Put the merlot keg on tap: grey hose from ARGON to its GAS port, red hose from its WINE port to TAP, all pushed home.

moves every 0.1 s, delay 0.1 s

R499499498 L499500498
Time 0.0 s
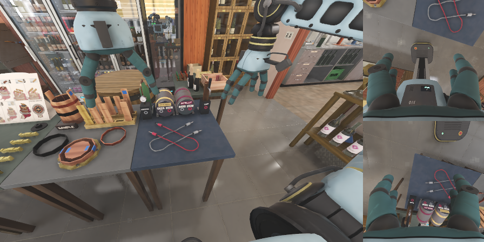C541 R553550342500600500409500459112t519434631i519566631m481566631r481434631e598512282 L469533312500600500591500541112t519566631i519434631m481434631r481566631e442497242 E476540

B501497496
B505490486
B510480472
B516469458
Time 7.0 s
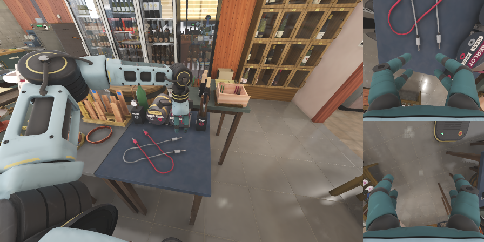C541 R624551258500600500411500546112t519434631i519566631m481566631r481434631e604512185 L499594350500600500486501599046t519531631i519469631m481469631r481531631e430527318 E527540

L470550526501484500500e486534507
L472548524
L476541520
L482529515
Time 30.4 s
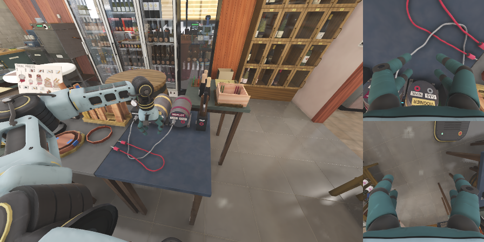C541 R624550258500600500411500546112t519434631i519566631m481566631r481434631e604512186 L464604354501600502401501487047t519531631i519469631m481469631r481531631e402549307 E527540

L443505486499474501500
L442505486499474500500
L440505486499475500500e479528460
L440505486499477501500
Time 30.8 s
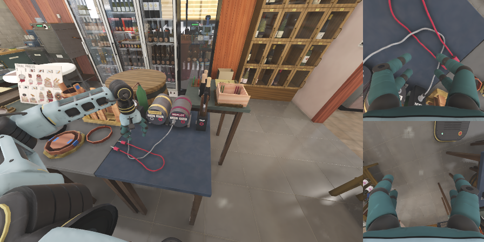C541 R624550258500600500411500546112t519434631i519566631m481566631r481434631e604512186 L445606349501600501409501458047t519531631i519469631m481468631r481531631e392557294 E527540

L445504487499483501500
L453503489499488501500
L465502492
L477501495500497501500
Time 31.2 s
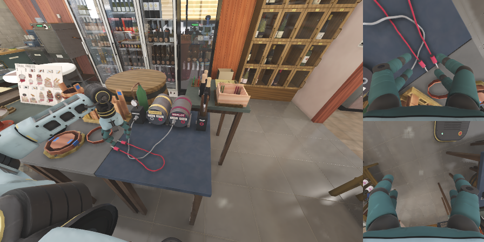C541 R624550258500600500411500546112t519434631i519566631m481566631r481434631e605512186 L427607346501600500420501440047t519531631i519469631m481468631r481531631e387566281 E527540

L488500497
hold
hold
hold
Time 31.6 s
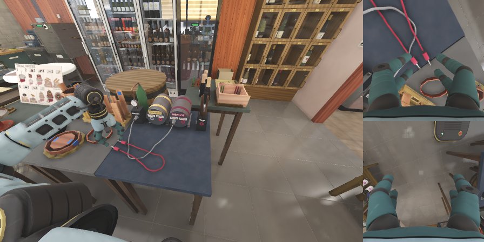C541 R624550258500600500411500546112t519434631i519566631m481566631r481434631e604512186 L421608345501600500422500438047t519531631i519469631m481468631r481531631e386567278 E527540

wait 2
L499500499 B500499500
L497500499 B501498500
L496499500 B501496500
L495499500 B501495500
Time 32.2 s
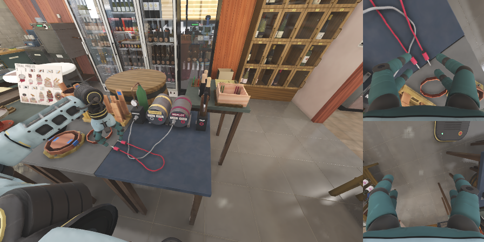C541 R624550258500600500411500546112t519434631i519566631m481566631r481434631e605512186 L420608344500600500422500438047t519531631i519469631m481468631r481531631e386568278 E527540

L494499501 B501493500
L491499501 B502492500
L490499502 B502491500
L489499502 B502491500
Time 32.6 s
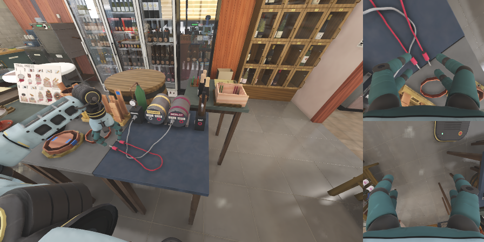C541 R624550258500600500411500546112t519434631i519566631m481566631r481434631e605512186 L418608345501600500422500438047t519531631i519469631m481468631r481531631e386568277 E527540

L487499502 B502490500
L485499502 B503488500
L485499503e500504498 B503487500
L485499503 B503486500
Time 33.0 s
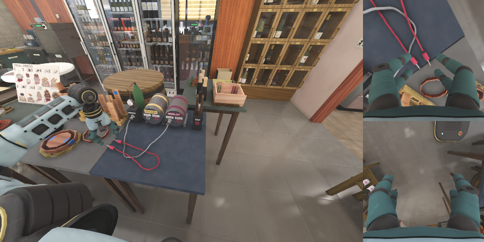C541 R624550258500600500411500546112t519434631i519566631m481566631r481434631e605512186 L414608346501600500422500438047t519531631i519469631m481468631r481531631e386568277 E527540

L484499503 B503486500
L482500503 B503485500
L481500504 B503484500
L480500504 B503483500
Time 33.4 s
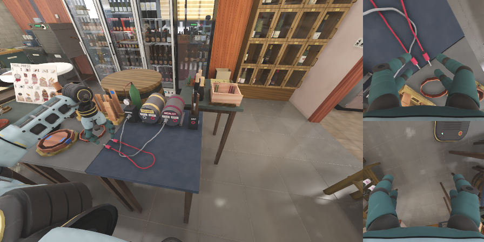C541 R624550258500600500411500546112t519434631i519566631m481566631r481434631e604512186 L408608348501600500422500438047t519531631i519469631m481468631r481531631e385569276 E527540

L480499504 B504483500
L480499504 B504483500
L480499505 B504483500
L479499505 B504483500
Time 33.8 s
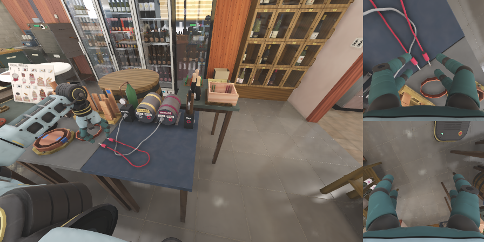C541 R624550258500600500411500546112t519434631i519566631m481566631r481434631e604512186 L401608350501600500422500438047t519531631i519469631m481468631r481531631e385568277 E527540

L479499504e501501503 B504483500
L479499504 B504483500
L480499504 B503482500
L479499504 B503482500
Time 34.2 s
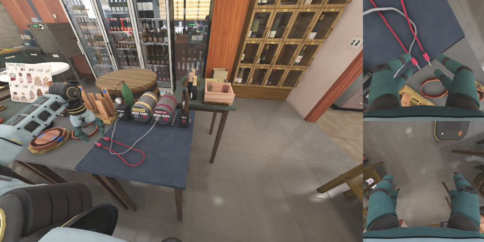C541 R624550258500600500411500546112t519434631i519566631m481566631r481434631e605512186 L394608351501600500422501438047t519531631i519469631m481468631r481531631e385568277 E527540

L480499504 B504483500
L480499504 B504484500
L481500505 B504484500
L481500504 B503485500
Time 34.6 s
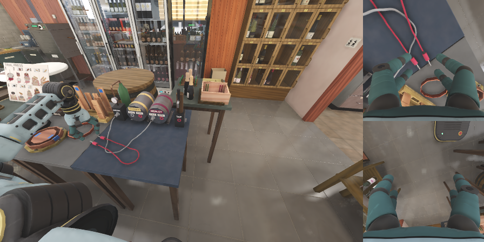C541 R624551258500600500411500546112t519434631i519566631m481566631r481434631e604512186 L387608353501600500422500438047t519531631i519469631m481468631r481531631e385567279 E527540

L482499503 B503486500
L483499503 B503486500
L484499503 B503487500
L486499503 B502488500
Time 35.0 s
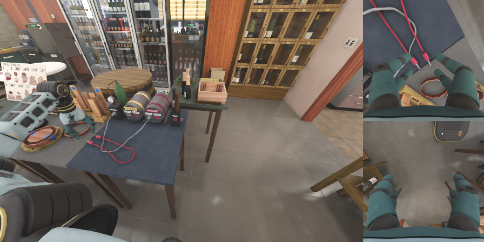C541 R624550258500600500411500546112t519434631i519566631m481566631r481434631e605512186 L381608355501600500422500438047t519531631i519469631m481468631r481531631e386566280 E527540

L487499503 B502489500
L487500502 B502490500
L489499502 B502491500
L491500502 B502492500
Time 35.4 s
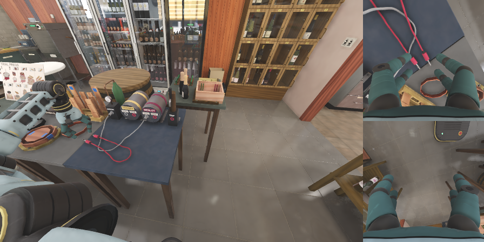C541 R624550258500600500411500546112t519434631i519566631m481566631r481434631e604512186 L376608356501600500422500438047t519531631i519469631m481468631r481531631e386564281 E527540

L492499501 B502493500
L494499501 B501495500
L495499500 B501496500
hold
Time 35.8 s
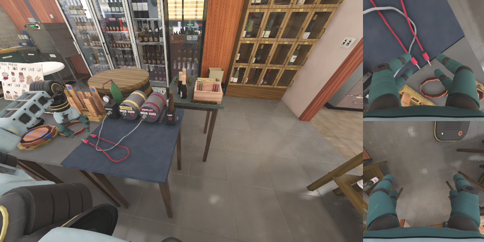C541 R624551258500600500411500546112t519434631i519566631m481566631r481434631e604512186 L373608357500600500422500438047t519531631i519469631m481468631r481531631e386564282 E527540

L497500499
hold
hold
hold
